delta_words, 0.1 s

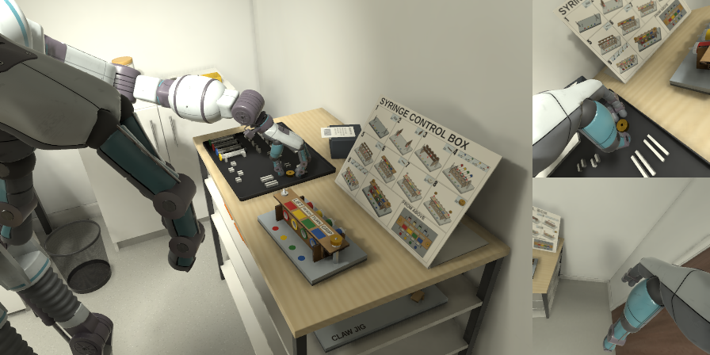R -145 195 241, 0 100 0, 99 0 -14, 119, tips 21 -14 152, 30 130 154, 6 130 155. L 27 704 1117, 0 100 1, -100 0 -2, 34, tips 21 -31 153, 34 -85 155, 9 -86 155. Base. Camera 729, -4 54 84, 100 7 0

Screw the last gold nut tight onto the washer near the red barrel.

R right 0t500500500 L right 0 close 11t500495500i500506500m500506500 B500500500
